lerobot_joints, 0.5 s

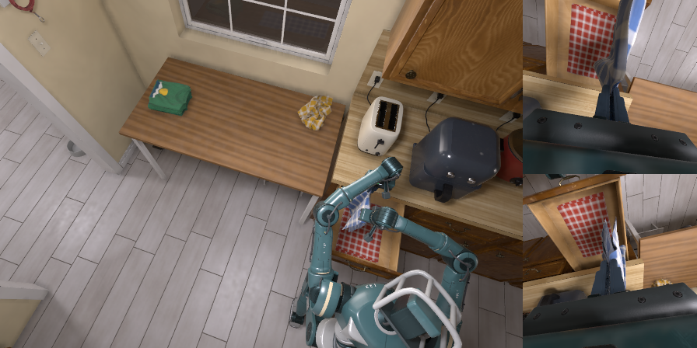R joints 127 -7 -82 73 -70 100 -97, 375 124 1148, 26 2 -97, -2 100 1, 4. L joints 123 18 -100 59 -61 109 -135, 515 130 1139, -5 0 -100, -3 100 0, 4. Torso joints 314. Base. Camera -81 457 2278, 40 12 -91, 33 -94 2
{"right_j1.pos": 127.3, "right_j2.pos": -7.5, "right_j3.pos": -81.8, "right_j4.pos": 73.2, "right_j5.pos": -70.0, "right_j6.pos": 100.0, "right_j7.pos": -96.6, "right_grip.pos": 3, "left_j1.pos": 123.5, "left_j2.pos": 18.5, "left_j3.pos": -100.0, "left_j4.pos": 59.3, "left_j5.pos": -60.7, "left_j6.pos": 108.9, "left_j7.pos": -135.4, "left_grip.pos": 3, "t1.pos": 313.6, "forward.pos": 0.0, "left.pos": 0.0, "turn_left.pos": 0.0}

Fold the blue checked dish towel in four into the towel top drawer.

{"right_j1.pos": 127.3, "right_j2.pos": -7.5, "right_j3.pos": -81.8, "right_j4.pos": 73.1, "right_j5.pos": -70.0, "right_j6.pos": 100.0, "right_j7.pos": -96.6, "right_grip.pos": 5, "left_j1.pos": 123.5, "left_j2.pos": 18.5, "left_j3.pos": -100.0, "left_j4.pos": 59.3, "left_j5.pos": -60.7, "left_j6.pos": 108.9, "left_j7.pos": -135.5, "left_grip.pos": 2, "t1.pos": 313.6, "forward.pos": 0.0, "left.pos": 38.5, "turn_left.pos": -0.2}
